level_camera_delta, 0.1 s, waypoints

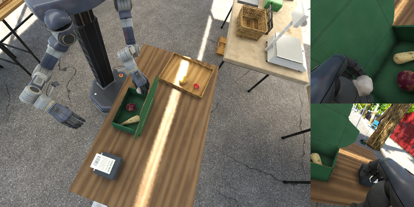R -357 827 303, 39 92 -2, 77 -33 -55, 62, tips 15 8 125, 21 86 126, 4 85 125, -12 86 122, -27 88 109. L -35 866 516, 9 99 -8, -68 12 72, 43, tips 15 -17 125, 21 -74 125, 4 -75 126, -13 -68 122, -28 -70 109. Base. Camera 1015, 6 90 44, 100 -7 0

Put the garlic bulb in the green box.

R500500501499499500500t500500500i500500500m500500500r500500500l500500500 L497558468499496500486t501486498i500509499m500506499r500500500l500500500 B500500500
